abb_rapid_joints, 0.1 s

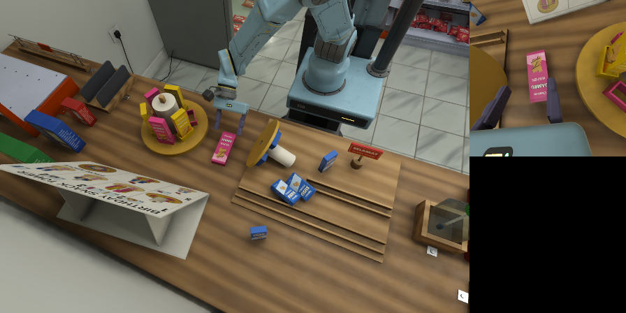R joints 8 33 -45 131 92 71 18, 481 -245 919, 79 6 -61, 7 -100 0, 63. Torso joints 457. Base. Camera 887 39 1604, -42 -25 -87, -40 92 -7
MoveAbsJ [8.0,32.9,-44.8,131.5,91.6,71.1,18.2], vmax, fine, tool0;
g_MoveTo 62.8;
Set_torso [457.3];
Set_base [0.0,0.0,0.0];

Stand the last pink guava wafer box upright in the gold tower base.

MoveAbsJ [8.8,34.8,-43.7,132.0,93.1,72.5,15.5], vmax, fine, tool0;
Set_base [0.0,0.1,0.0];
